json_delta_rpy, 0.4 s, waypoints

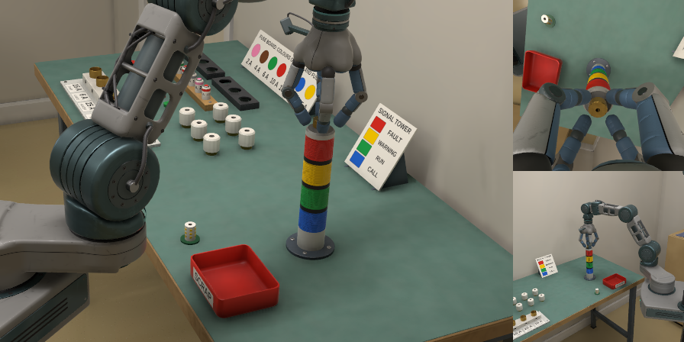R 561 -282 262, -1 0 -100, 45 -89 0, 37, tips 0 -28 158, 28 0 157, 0 29 157, -28 0 157. Base. Camera -675 -787 852, 79 40 -47, 47 -88 5

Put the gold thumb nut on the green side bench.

{"arm": {"position": {"x": -0.3, "y": -0.1, "z": 0.2}, "rotation": {"roll": 0.0, "pitch": -0.2, "yaw": -52.1}, "thumb": {"thumb_x": 0.0, "thumb_y": 0.1, "thumb_z": 0.0}, "index": {"index_x": 0.4, "index_y": 0.0, "index_z": 0.0}, "middle": {"middle_x": 0.0, "middle_y": -0.4, "middle_z": -0.1}, "ring": {"ring_x": 0.4, "ring_y": 0.0, "ring_z": -0.1}}, "base": {"forward": -0.1, "left": 0.0, "turn_left": 0.0}}
